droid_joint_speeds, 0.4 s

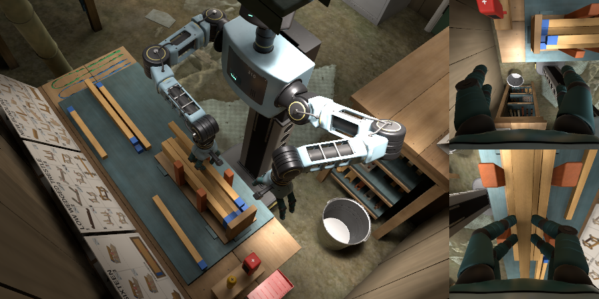R joints 92 -1 -91 88 93 -90 90, 377 103 237, -1 -1 -100, 100 -1 -1, 19, tips 18 -18 130, 19 17 131, -19 17 131, -19 -17 131. L joints 27 114 -10 123 -62 94 -67, 332 383 372, 0 0 -100, -5 -100 0, 112, tips 19 66 131, 19 -66 131, -19 -66 131, -19 66 131. Torso joints 803. Base. Camera 764 591 1414, -35 -35 -87, -77 64 5

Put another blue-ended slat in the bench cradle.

[0.00, -0.01, 0.00, -0.01, 0.00, 0.00, 0.00, 0.96, 0.000, 0.000, 0.000, 0.000, 0.000, 0.000, 0.000, 0.000, 0.000, 0.000, 0.000, 0.000, 0.01, 0.00, -0.01, -0.01, 0.00, 0.00, -0.01, 0.00, 0.000, 0.000, 0.000, 0.000, 0.000, 0.000, 0.000, 0.000, 0.000, 0.000, 0.000, 0.000, 0.000, 0.000, 0.000, 0.000]
